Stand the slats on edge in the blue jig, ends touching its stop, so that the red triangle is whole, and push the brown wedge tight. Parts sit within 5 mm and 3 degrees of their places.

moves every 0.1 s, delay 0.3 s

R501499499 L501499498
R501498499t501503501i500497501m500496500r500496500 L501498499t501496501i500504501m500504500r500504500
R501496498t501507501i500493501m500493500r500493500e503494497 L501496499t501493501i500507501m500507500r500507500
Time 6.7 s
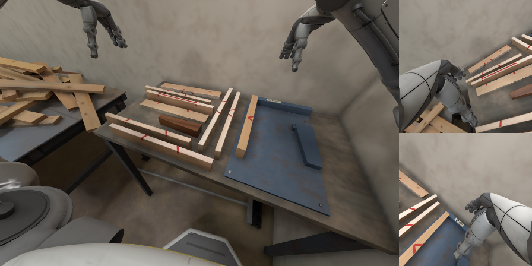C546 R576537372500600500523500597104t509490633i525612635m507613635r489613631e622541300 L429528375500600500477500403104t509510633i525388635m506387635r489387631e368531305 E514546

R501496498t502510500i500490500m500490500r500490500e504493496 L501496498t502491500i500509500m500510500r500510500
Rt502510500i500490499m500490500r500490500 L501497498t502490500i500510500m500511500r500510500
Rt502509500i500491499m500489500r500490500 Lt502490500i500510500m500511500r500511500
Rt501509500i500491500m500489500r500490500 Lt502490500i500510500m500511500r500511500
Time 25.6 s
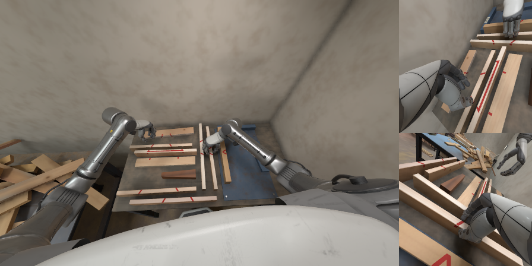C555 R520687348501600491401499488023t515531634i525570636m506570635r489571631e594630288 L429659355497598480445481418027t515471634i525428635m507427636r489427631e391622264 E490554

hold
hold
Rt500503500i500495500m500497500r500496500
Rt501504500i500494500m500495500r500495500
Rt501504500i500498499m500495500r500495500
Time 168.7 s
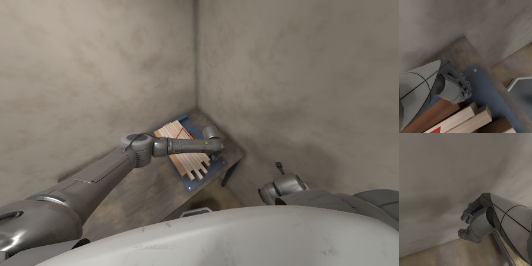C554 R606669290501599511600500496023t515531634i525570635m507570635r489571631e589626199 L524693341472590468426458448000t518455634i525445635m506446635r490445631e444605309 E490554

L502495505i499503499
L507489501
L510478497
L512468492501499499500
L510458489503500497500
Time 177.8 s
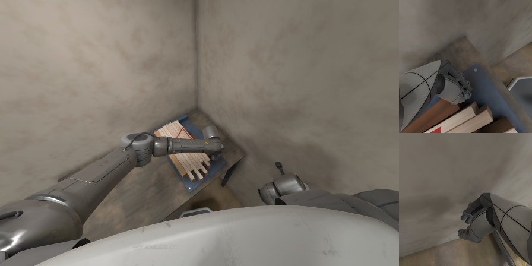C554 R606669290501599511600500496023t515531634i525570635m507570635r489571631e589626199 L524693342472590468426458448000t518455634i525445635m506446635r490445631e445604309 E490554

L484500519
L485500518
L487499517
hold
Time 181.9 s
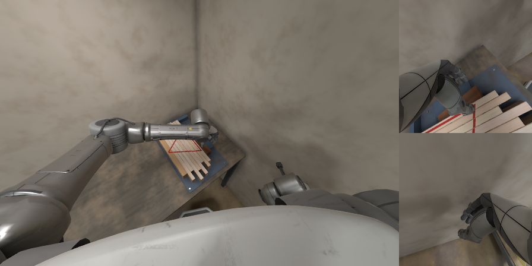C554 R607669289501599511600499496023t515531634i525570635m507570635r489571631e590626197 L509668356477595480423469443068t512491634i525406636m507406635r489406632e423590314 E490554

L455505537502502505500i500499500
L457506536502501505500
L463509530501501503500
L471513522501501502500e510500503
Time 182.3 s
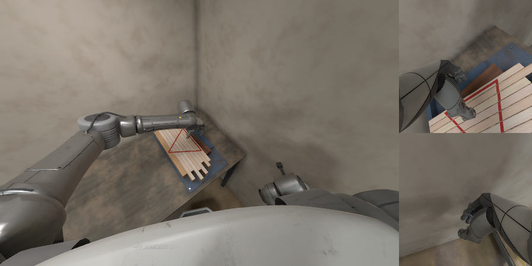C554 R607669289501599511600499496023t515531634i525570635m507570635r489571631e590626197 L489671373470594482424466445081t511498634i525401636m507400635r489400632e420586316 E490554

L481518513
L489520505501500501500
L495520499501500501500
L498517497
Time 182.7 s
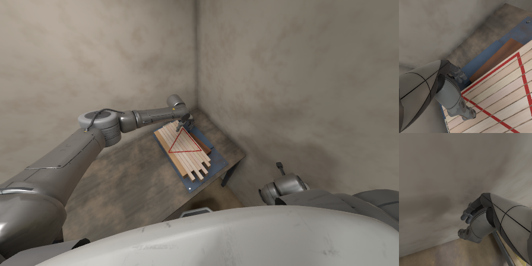C554 R607669289501599511600499496023t515531634i525570635m507570635r489571631e590626197 L474676385466593484425463445081t511498634i525400636m507400635r489400632e423586316 E490554

L499511497
L500506497
hold
hold
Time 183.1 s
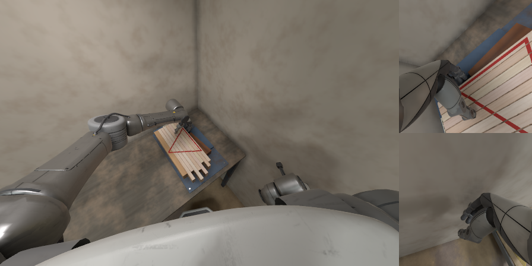C554 R607669289501599511600499496023t515531634i525570635m507570635r489571631e590626197 L472684386465592484425462445081t511498634i525400636m507400635r489400632e427591315 E490554

L499499499
hold
hold
L500499497
L501499496
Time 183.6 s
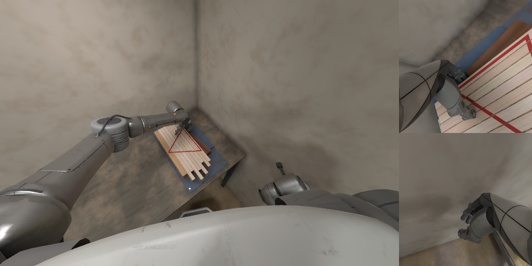C554 R607669289501599511600499496023t515531634i525570635m507570635r489571631e590626197 L472686386465592484425462445081t511498634i525400636m507400635r489400632e427591315 E490554

L501499495
L502499494
L503499494
L504499494
L504499494
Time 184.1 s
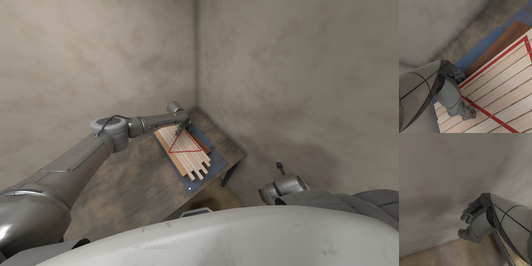C554 R607669289501599511600499496023t515531634i525570635m507570635r489571631e590626197 L473686384465592485426462445081t511498634i525400636m507400635r489400632e426591314 E490554

L503499494
Li503500500
hold
hold
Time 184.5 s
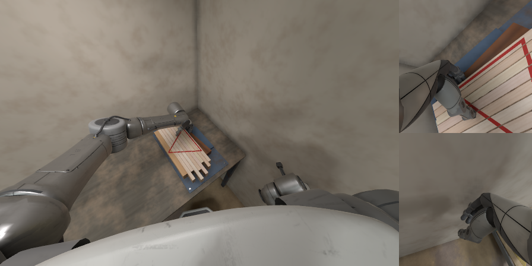C554 R607669289501599511600499496023t515531634i525570635m507570635r489571631e590626196 L474686383465592485426462444081t511498634i522401636m507400635r489400632e425592314 E490554

L503499495i504500500
L504499494i505500499
L505499493
L506499492i506499500
L506499492
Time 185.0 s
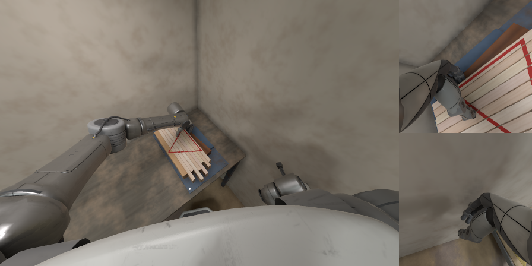C555 R607669288501599511600499496023t515531634i525570635m507570635r489571631e590626196 L474686382465592484426463444081t511498634i522401635m507400635r489400632e425592314 E490554

L505499493i507499500
hold
Li507500500
hold
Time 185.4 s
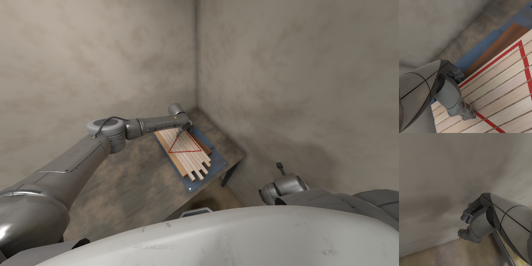C555 R607669288501599511600499496023t515531634i525570635m507570635r489571631e590626196 L475686381465592484427462443081t511498634i523400635m507400635r489400632e424592313 E490554

Li506499501
hold
L503499496i502503500m500502500r500501500
L502498497t501496500i500503500m500505500r500504500
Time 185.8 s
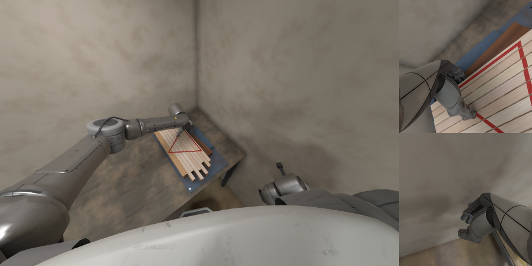C555 R607669288501599511600499496023t515531634i525570635m507570635r489571631e590626196 L475686381465592484427463443081t511498634i526400636m507400635r489400632e424592313 E490554

L502496500i499504500m500505500
L502491503i500505500m500505500r500504500
L502485505499501499500t501496500m500505500r500504500
L503479504t501496500i500504500m500505500r500504500
L505476500498500499500t501496500i500505500m500505500r500504500
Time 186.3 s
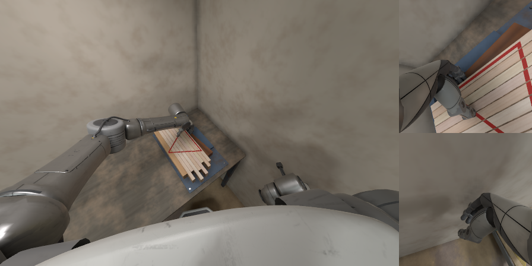C554 R607669288501599511600499496023t515531634i525570635m507570635r489571631e590626196 L476685382465592484426462444073t511494634i525404636m507405635r489403632e425591314 E490554

L512479493497499498500t501496500i500505500m500505500r500505500e499487506
L520485484t501496500i500505500m500505500r500505500
L527492476498499499500t501496500i500505500m500505500r500505500
L530498471497499499500t501496500i500505500m500505500r500505500
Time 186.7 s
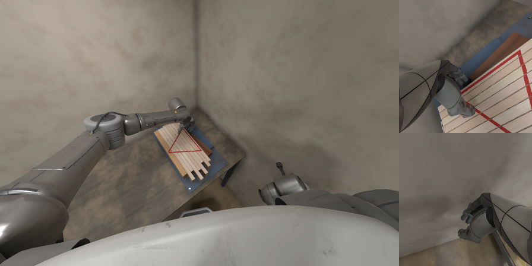C554 R607669289501599511600499496023t515531634i525570635m507570635r489571631e590626197 L478676383466592482425462445063t512490634i525410636m507411635r489408632e424586316 E490554

L531501469497499499500t501496500i500505500m500505500r500505500
L532501469497499499500t501496500i500505500m500505500r500505500
L531501469497499500500t501496500i500505500m500505500r500505500
L532501469497499500500t501496500i500505500m500505500r500506500
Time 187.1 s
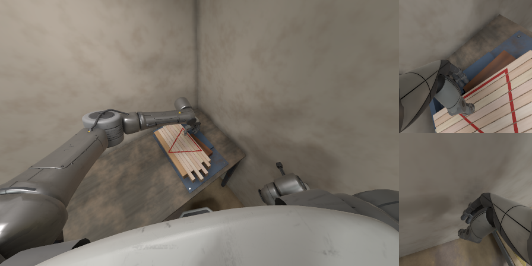C554 R607669289501599511600499496023t515531634i525570635m507570635r489571631e590626197 L492674371468592478426462445051t513485634i525417636m507418635r489416632e425587316 E490554

L532501469497499499500t501496500i500505500m500505500r500506500e514506499
L532500470498499499500t501496500i500505500m500505500r500506500e515505499
L531500470498499499500t501496500i500506500m500505500r500506500e516507498
L531501469497499499500t501496500i500506500m500505500r500506500
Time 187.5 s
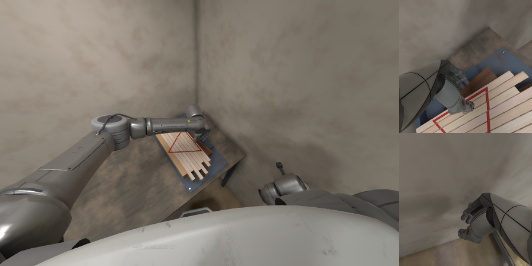C554 R607669289501599511600499496023t515531634i525570635m507570635r489571631e590626197 L505675359469591474426460446041t514480634i525423636m507424635r489422632e430591316 E490554

L529502470497498499500t501496500i500506500m500505500r500506500
L527504473498499499500t501496500i500506500m500505500r500506500
L521509479t501496500i500506500m500505500r500506500
L512514486499499500500t501496500i500506500m500505500r499506500
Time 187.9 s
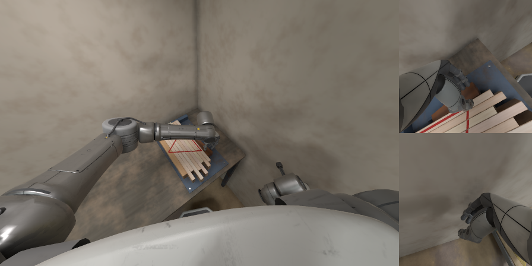C554 R607669289501599511600499496023t515531634i525570635m507570635r489571631e590626197 L519675346470591470427458446029t514475634i525430636m507430635r489429632e438594314 E490554

L504519492t501496500i500506500m500505500r499506500
L500522496t501496501i500506500m500505500r500506500
L498522498t501496501i500506500m500505500r500506499
L497519499t501495500i500505499m500505500r500505499
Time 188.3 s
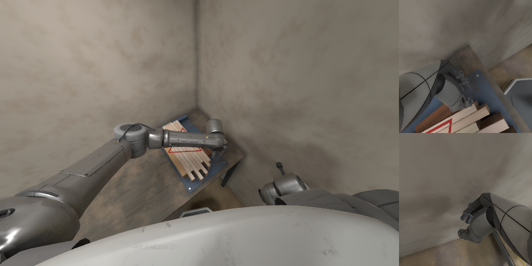C554 R607669289501599511600499496023t515531634i525570635m507570635r489571631e590626197 L527680338471590468428457446017t515471634i525437636m507437635r489437632e443599312 E490554

L496515501t501493500m500505500
L494512502t501493500i500502500m500503500r500501500
L493508504t501494500
L493504506t501494500
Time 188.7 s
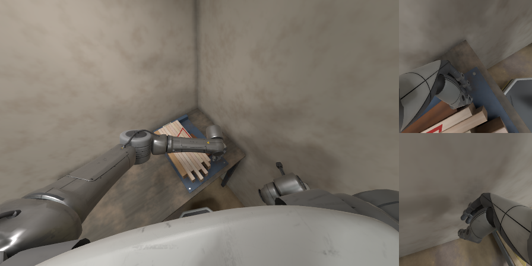C554 R607669289501599511600499496023t515531634i525570635m507570635r489571631e590626197 L526690338471590468428457446005t516465635i525444635m507443635r488444631e446603308 E490554

L494500507t501494500e499496503
L494499506t501492497i499505498m500502499e499495504
L494499506t502484494i498509496m500505498
L494499507t502484493i498510495m499505497
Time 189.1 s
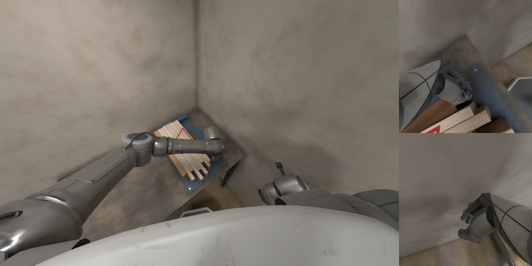C554 R607669289501599511600499496023t515531634i525570635m507570635r489571631e590626197 L524693340471590468427457446000t517458635i525445636m507445635r489445631e445603308 E490554

L494499506t501487495i498508497m499503498
Lt500496499i499503499m500500499
Lt500499499i499502499m500499500
Li499502499
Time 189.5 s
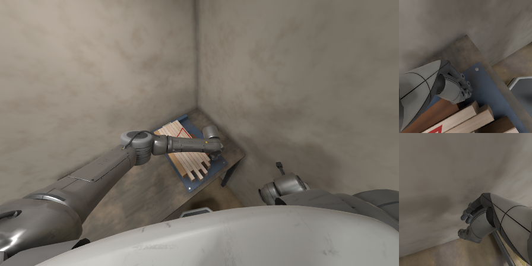C554 R607669289501599511600499496023t515531634i525570635m507570635r489571631e589626198 L523693342471590468427458447000t518454634i526446635m506447634r489445631e445603310 E490554

L494499506
L493499507
L492499508
L491499510
L490499512
L488499514
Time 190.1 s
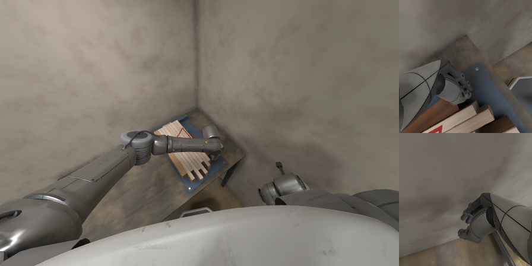C554 R607669289501599511600499496023t515531634i525570635m507570635r489571631e589626198 L523693342471590468427458447000t518455633i525445635m506446634r489445631e445603310 E490554

L487499515
L486499517
L485499519
L486499518
